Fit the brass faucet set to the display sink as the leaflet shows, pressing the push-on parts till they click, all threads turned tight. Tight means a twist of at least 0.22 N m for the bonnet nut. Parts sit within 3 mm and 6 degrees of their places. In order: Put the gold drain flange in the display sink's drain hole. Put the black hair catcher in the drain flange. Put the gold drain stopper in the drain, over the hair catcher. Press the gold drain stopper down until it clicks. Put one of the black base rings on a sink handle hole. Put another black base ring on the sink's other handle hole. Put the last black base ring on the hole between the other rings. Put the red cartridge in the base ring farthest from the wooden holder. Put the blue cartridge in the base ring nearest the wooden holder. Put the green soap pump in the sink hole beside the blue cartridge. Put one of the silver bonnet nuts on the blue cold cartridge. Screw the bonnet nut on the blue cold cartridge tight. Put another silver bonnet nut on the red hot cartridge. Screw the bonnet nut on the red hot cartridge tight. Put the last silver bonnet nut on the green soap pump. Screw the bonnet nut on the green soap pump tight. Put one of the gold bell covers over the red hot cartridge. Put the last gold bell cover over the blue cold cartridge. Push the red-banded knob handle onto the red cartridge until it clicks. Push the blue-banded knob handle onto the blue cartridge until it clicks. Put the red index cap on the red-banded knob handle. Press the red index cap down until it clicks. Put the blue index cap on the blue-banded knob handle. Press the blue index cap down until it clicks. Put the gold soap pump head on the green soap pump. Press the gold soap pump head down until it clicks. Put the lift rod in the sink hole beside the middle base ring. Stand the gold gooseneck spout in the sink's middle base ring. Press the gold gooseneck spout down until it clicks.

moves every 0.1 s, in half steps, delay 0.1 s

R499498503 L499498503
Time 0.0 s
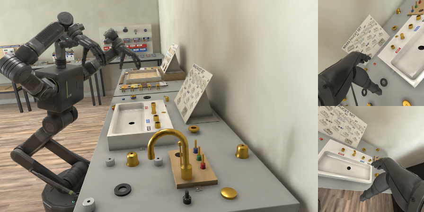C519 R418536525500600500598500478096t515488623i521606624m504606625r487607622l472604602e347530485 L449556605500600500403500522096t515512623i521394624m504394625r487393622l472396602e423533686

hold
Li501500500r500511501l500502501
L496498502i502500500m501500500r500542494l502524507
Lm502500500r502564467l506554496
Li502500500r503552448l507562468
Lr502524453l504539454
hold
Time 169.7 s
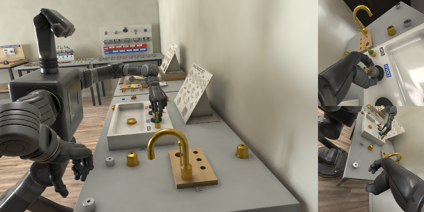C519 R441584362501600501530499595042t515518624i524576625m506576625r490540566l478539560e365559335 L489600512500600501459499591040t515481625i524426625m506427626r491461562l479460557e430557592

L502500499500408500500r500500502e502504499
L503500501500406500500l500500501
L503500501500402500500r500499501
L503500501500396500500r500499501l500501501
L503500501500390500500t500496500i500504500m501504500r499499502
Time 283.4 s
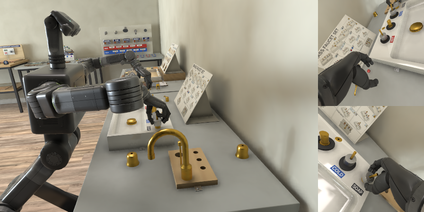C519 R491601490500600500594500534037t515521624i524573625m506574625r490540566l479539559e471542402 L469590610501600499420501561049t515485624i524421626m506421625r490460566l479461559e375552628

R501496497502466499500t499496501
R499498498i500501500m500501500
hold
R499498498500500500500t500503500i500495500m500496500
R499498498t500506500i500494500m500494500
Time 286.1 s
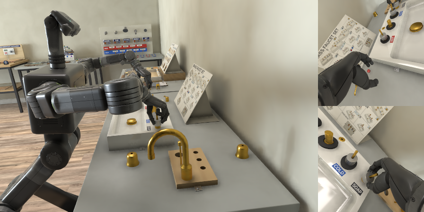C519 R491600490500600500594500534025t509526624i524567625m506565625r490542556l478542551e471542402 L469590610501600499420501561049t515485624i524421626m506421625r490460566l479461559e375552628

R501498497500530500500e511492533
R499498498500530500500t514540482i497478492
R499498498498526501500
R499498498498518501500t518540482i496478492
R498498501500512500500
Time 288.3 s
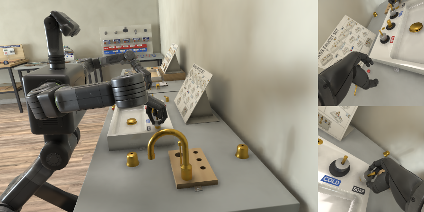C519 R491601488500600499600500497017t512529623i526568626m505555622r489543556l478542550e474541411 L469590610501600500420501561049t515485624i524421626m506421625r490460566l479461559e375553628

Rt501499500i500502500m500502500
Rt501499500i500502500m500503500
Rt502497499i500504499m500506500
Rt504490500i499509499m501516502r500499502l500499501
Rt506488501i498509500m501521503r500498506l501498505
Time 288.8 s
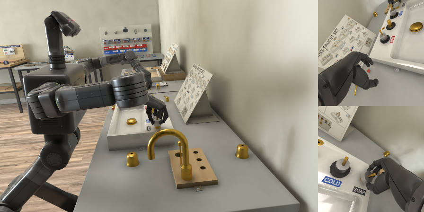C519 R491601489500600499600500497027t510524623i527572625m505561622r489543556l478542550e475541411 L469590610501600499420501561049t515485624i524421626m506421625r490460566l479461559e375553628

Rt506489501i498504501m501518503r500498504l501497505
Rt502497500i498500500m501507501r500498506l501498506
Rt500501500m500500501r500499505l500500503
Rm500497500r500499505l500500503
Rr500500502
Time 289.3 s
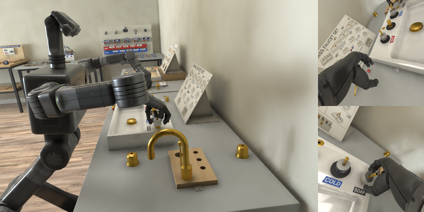C519 R491601489500600500600500497048t516515624i524577625m506579625r490540564l478539557e475541411 L469590610501600500420501561049t515485624i524421626m506421625r490460566l479461559e375553628

Rt499501500m500499500r500500501l501500502
Rr500500501
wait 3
R499496498
R499476503
R500456504503498501500
R500440504
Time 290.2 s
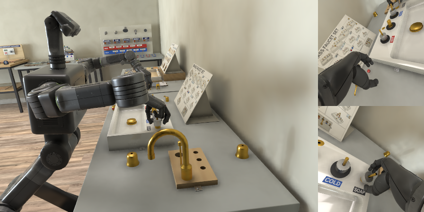C519 R491599489500600500600500497046t515516624i524577625m506577625r490540566l479539560e474541411 L469590610501600500421501561049t515485624i524421626m506421625r490460566l479461559e375553628

R502434499500500500500
R510434493
R525440487500504500500t500498500i500502500m500502500e490470490
R555460475500506500500e488482482
R582482462500508500500e492500473
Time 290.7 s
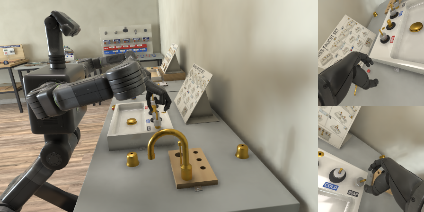C519 R493583489500600500600500497047t515516624i524578625m506577625r490540566l479539560e472533409 L469590610501600499420501561049t515485624i524421626m506421625r490460566l479461559e375552628

R598504454500508500500e493516470
R602510453502508499500
R599514455502508499500
R598516454499510498500
R596516455499510498500
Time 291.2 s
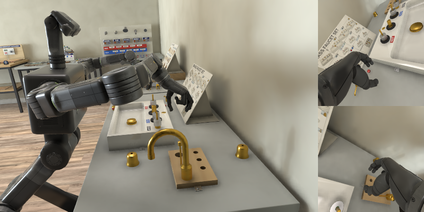C519 R518583478500600501599501490050t515514624i524579625m506579625r490540566l479539560e471536403 L469590610501600500421501561049t515485624i524421626m506421625r490460566l479461559e375552628

R599516455501508497500e506514506
R597518456502508499500e507510512
R599516455499508498500
R599518455499510498500
R597520456501508497500
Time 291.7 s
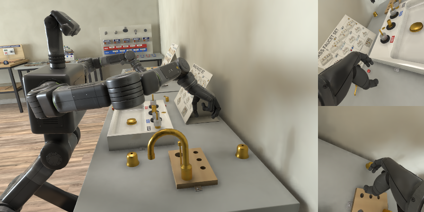C519 R543588467499600500598501482050t515514624i524579625m506579625r490540566l479539560e472540406 L469590610501600500420501561049t515485624i524421626m506421625r490460566l479461559e375552628

R595526457501508497500
R593532458501508497500
R585542463501508497500
R570548469501508497500
R548546479499506498500
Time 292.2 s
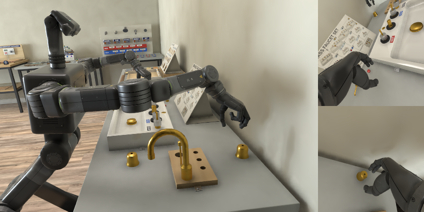C519 R568596456500600500597500475050t515514624i524579625m506579625r490540566l479539560e477548418 L469590610501600500420501561049t515485624i524421626m506421625r490460566l479461559e375552628

R526538490499504498500
R510526497501504497500
R502518499
R499510498
R499506498
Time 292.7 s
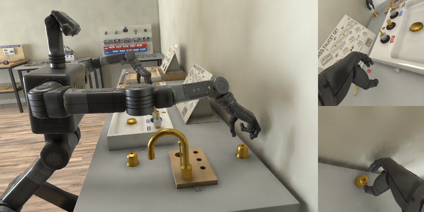C519 R575605453501600500596500471050t515514624i524579625m506579625r490540566l479539560e479554426 L469590610501600499420501561049t515485624i524421626m506421625r490460566l479461559e375552628

R500502500500500500500
hold
hold
hold
hold
hold
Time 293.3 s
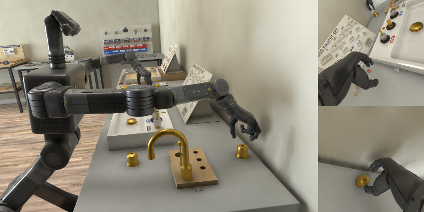C519 R575606453501600500596500471050t515514624i524579625m506579625r490540566l479539560e479555427 L469590610501600499420501561049t515485624i524421626m506421625r490460566l479461559e375552628

R496496497
hold
hold
R498498496
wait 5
R500512496
R502530495
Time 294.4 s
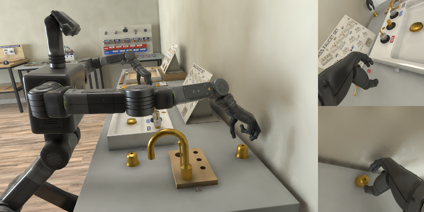C519 R575606453501600500596500471050t515514624i524579625m506579625r490540566l479539560e479555427 L469590610501600499420501561049t515485624i524421626m506421625r490460566l479461559e375552628

R500542496
R499544498
R499540498e500516509
R499536498e500512509
R498522496e503510505
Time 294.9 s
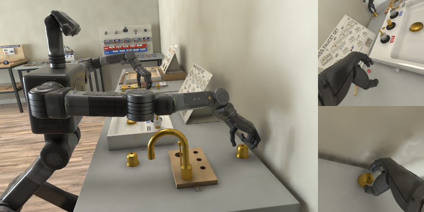C519 R576617452500600500596500471050t515514624i524579625m506579625r490540566l479539560e479560429 L469591610501600500420501561049t515485624i524421626m506421625r490460566l479461559e375552628

R497514499
R498506496
hold
hold
Rt500503500i500497500m500497500
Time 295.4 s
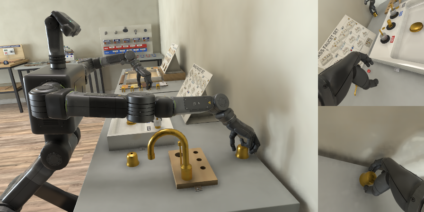C519 R576620452501600500596500471050t515514624i524579625m506579625r490540566l479539560e479561429 L469590610501600500420501561049t515485624i524421626m506421625r490460566l479461559e375553628

R497498499t500505500i500495500m500495500
Rt500505500m500495500
Rt500504500i500495500m500495500
Rt500499500i500496500m500495500
Ri500496500m500499500
Rt500504500i500499500m500498499
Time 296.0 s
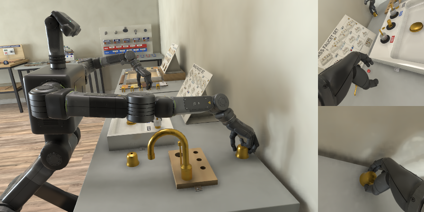C519 R576621452501600500596500471041t515517624i524573625m506573626r490540566l479539560e479561429 L469590610501600499420501561049t515485624i524421626m506421625r490460566l479461559e375553628

Rt501513498i499498499m500497498r500500497l500500498
Rt502519497i499495499m500493498
Ri499493499m500492498l501500497
Rt501517497i499491499m500490498r500500497
Rl501501498
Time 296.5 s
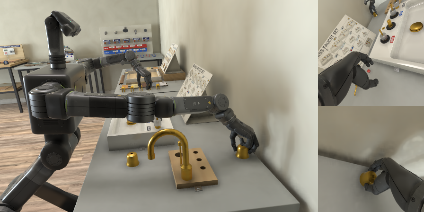C519 R576621452501600500596500471038t515520624i524573625m506573625r490540563l479539557e479561429 L469590610501600499420501561049t515485624i524421626m506421625r490460566l479461559e375553628

R499494498r500500497l500500498
R497476499500498500500r500500497l500500498
R494452501500492500500
R486426512500484500500r500501497l500501498
R473410526500476500500
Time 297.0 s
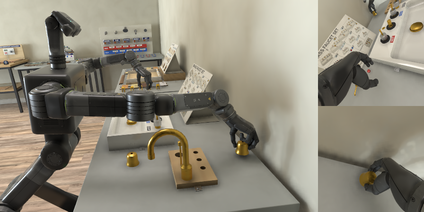C519 R575614453500600500597500474038t515519624i524572626m506572625r490540560l479540554e479559427 L469591610501600499420501561049t515485624i524421626m506421625r490460566l479461559e375553628

R460412544500472500500
R447424558502472499500r500501498l500501498e494456464
R438440570500472500500
R433450573500472500500
R431460579501470502500r500502499
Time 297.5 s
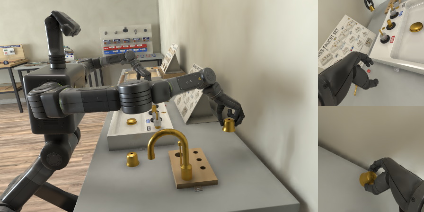C519 R563596467501600500600499499038t515519624i524572626m506572625r490541557l478541551e477548417 L469590610501600499420501561049t515485624i524421626m506421625r490460566l479461559e375552628

R431464579501470502500
R428468580501470502500e500482504
R429468579502472499500e500478509
R429468582500470500500e500478516
R429468582501470502500e501480522
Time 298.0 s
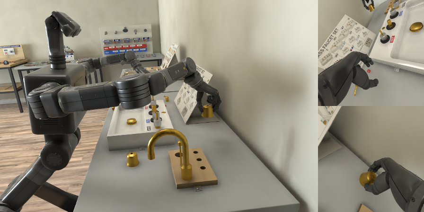C519 R545587488501600500597499525038t515519624i524572626m506572625r490543556l478541551e476543416 L469590610501600499421501561049t515485624i524421626m506421625r490460566l479461559e375553628

R428468580501470502500
R429470579500472500500
R429468579500472500500
R429468579503472501500
R429468579503472501500
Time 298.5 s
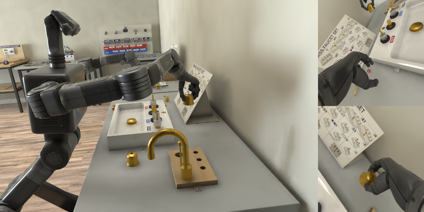C519 R527580510501600500587499550038t515519624i524572626m506572625r490543556l478541551e477539423 L469591610501600499420501561049t515485624i524421626m506421625r490460566l479461559e375552628

R429468579500470500500e501482547
R429468579500470500500e499478553
R429468579500472500500e497484554
R429468579500472500500e495484557
R428470580500470500500e493486563
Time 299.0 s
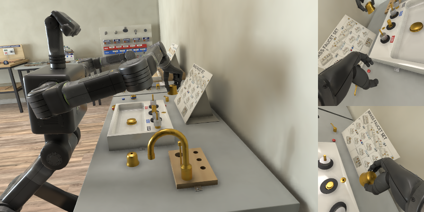C519 R509572532501600501571499570038t515519624i524572626m506572625r490543556l478541551e477535435 L469590610501600499420501561049t515485624i524421626m506421625r490460566l479461559e375553628

R428474580503470501500t500517496e492492566
R428482580503472501500e489490568
R428498580502472499500e485482569
R432522576500472500500e484492566
R445548562500472500500
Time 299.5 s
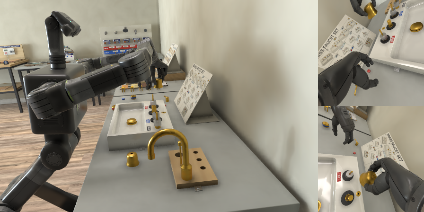C519 R491570554500600501550499587038t514520624i524572626m506572626r490543556l478541551e475532451 L469590610501600500420501561049t515485624i524421626m506421625r490460566l479461559e375553628

R460570544502474499500
R477570524502478499500
R489554508501484502500
R496534500501490502500
R497520499502494499500
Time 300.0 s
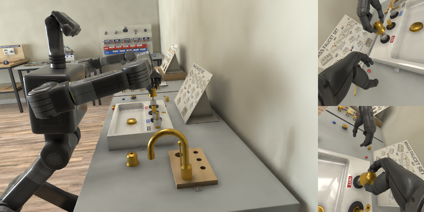C519 R484585563500600501532499595038t514520624i524572626m506572626r490543556l478541551e474540460 L469590610501600500421501561049t515485624i524421626m506421625r490460566l479461559e375553628

R497510499502496499500
R498506496500498500500
hold
hold
hold
hold
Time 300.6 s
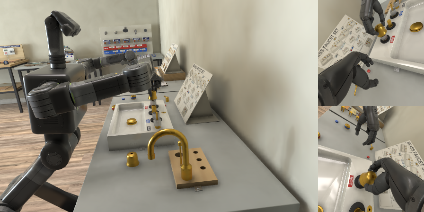C519 R483588563500600501530499595038t514520624i524572626m506572626r490543556l478541551e475543460 L469590610501600499420501561049t515485624i524421626m506421625r490460566l479461559e375553628

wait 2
R499498498
R499502498
R499506498
R499506498
R500504500
R500504500
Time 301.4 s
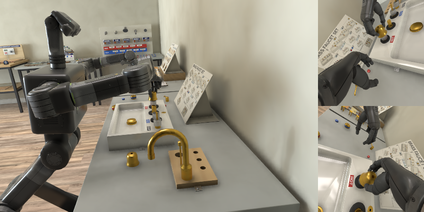C519 R484590563500600501530499595038t514520624i524572626m506572626r490543556l478541551e475544460 L469590610501600499420501561049t515485624i524421626m506421625r490460566l479461559e375553628

R499504498
R499504498
R498502496
R498502496
R499502498
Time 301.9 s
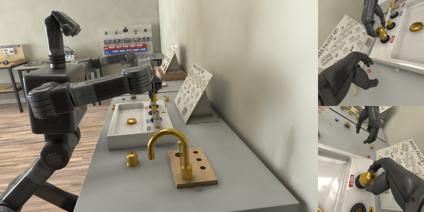C519 R484591563500600501530499595038t514520624i524572626m506572626r490543556l478541551e475545460 L469590610501600499420501561049t515485624i524421626m506421625r490460566l479461559e375553628

R499506498
R497508499
R498510496e498498505
R499508498
R499506498
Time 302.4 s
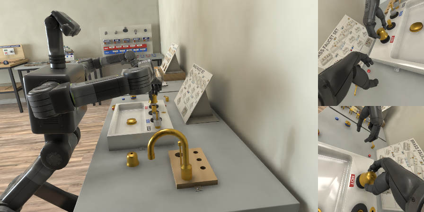C519 R484594563500600501530499595038t514519624i524572626m506572626r490543556l478541551e475546460 L469590610501600499420501561049t515485624i524421626m506421625r490460566l479461559e375552628

R498506496
R498506496
R499508498
R499508498
R499506498
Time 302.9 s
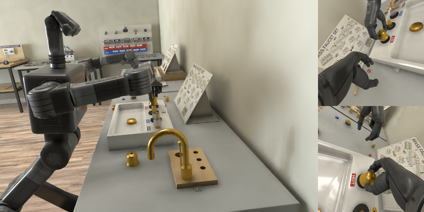C519 R484597563500600501530499595038t514519624i524572626m506572626r490543556l478541551e475547460 L469591610501600499420501561049t515485624i524421626m506421625r490460566l479461559e375552628

R499506498
R499508498t502517497i500493498m499492497
R499508498
R497506499
hold
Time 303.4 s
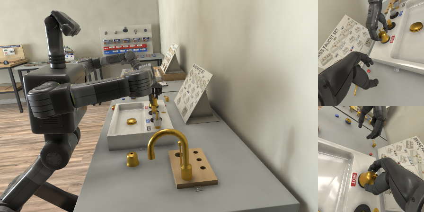C519 R484599563500600501530499595038t515519624i524572625m505572625r490543556l478541551e475548460 L469590610501600499421501561049t515485624i524421626m506421625r490460566l479461559e375552628

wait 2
R498498496t501509499i499496500m500496499
Rt500499500i500499500m500499500
Ri500501500m500501500
R499498498t500499500i500502500m500502500
Rt500499500i500503500m500503500
Rt500498500i500503500m500503500
Rt500496500i500503500m500503500
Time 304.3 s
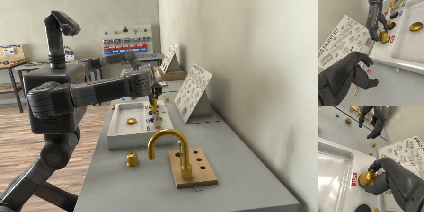C519 R484600563500600501530499595042t515517624i524574625m505574625r490543556l478541551e475549460 L469590610501600499420501561049t515485624i524421626m506421625r490460566l479461559e375552628

Rt500498500i500503500m500503500r500499502l500499501
Rm500503500r500498504l500499503
Rm501502500r500499503
Rt500501500r500499506l501499506
Ri499501500r500499505
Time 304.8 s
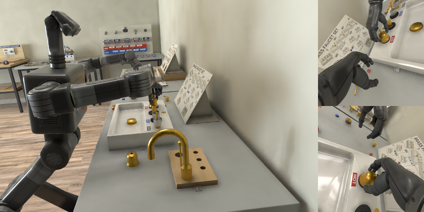C519 R484600563500600501530499595049t515514624i524578625m506578625r490541559l478540553e475549460 L469590610501600499420501561049t515485624i524421626m506421625r490460566l479461559e375552628

Rr500500504
Rr500500502l500500502
R499486498r500500502
R498466496
R498446496
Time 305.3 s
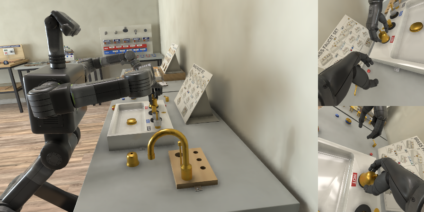C519 R484599563500600501530499595049t515515624i523579625m506579625r490541565l478540559e475548460 L469590610501600499420501561049t515485624i524421626m506421625r490460566l479461559e375552628

R498434496
R503430489499502498500
R506432474499504498500e498458480
R514442447500508500500e506462456 L499490489
R523456417500514500500e511470428 L497478474
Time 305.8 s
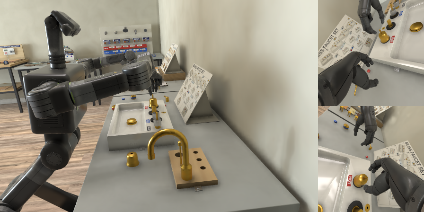C519 R484584561501600501531499595049t515515624i523579625m506579625r490541566l478540559e475540458 L469591610501600499420501561049t515485624i524421626m506421625r490460566l479461559e375552628

R528472396500516500500t500506500i500495500m500494500e512480409 L497472445500502500500
R531480390500516500500t500511500i500489500m500489500e507484405 L497478415500504500500
R532486391501516502500t500505500i500498500m500498500 L496490397
R530488392499516503500t500501500i500499500m500499500 L494498389500504500500
R528492393498516501500t500503500i500497500m500497500 L493506387
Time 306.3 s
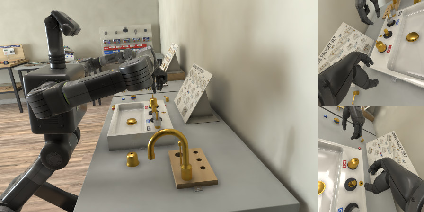C519 R492576536501600502544498590033t515523624i523571625m506571625r490541566l478540559e477535434 L468586594501600500422501562049t515485624i524421626m506421625r490460566l479461559e377552628

R532488391498516501500t500505499m500495499e485494406 L497508386500504500500
R532488391500516500500t500501500i500498500m500498500 L497508386
R532490391500516500500t500502500i500499500m500499500 L495508387500504500500
R530488392500516500500t501507499i500496499m500496499r500500499l501500499 L494508385
R530490392498516501500t500501500i500499500m500499500r500500501l501499501 L495510387500504500500e588500491
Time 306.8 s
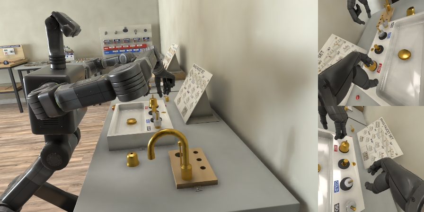C519 R500574508501600502557498582030t515524624i523570625m506569625r490541566l478540559e473536410 L467589565500600500424500565049t515485624i524421626m506421625r490460566l479461559e390554629

R530488392498516501500t500507498i500496499m500496499r500500499l500500499 L496510388
R531488390498516501500t499497501i500501501m500501501r500500501l500500501 L495508387497504499500
R530490392500516500500t500497501e458506432 L494510385
R532490391500516500500 L494508385500504500500
R531488390499516498500i500501500m500501500 L494508385
